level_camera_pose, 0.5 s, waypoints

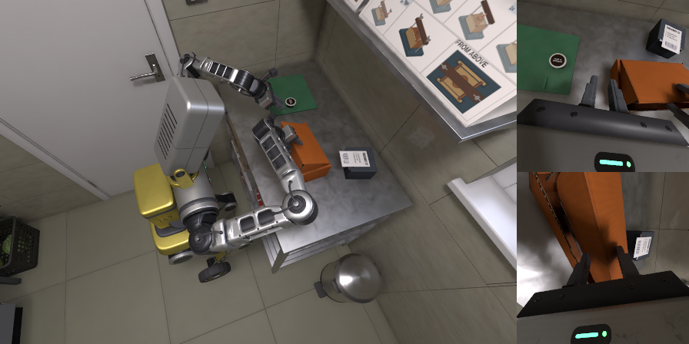R 144 796 539, 60 77 22, 72 -64 26, 47. L 96 756 724, 70 70 12, 17 0 -99, 20. Base. Camera 933, 0 88 47, 100 0 0
R536699385560577522572436526047 L524689431570570512517500401020 B500500500

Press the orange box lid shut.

R534702384556580520576441527046
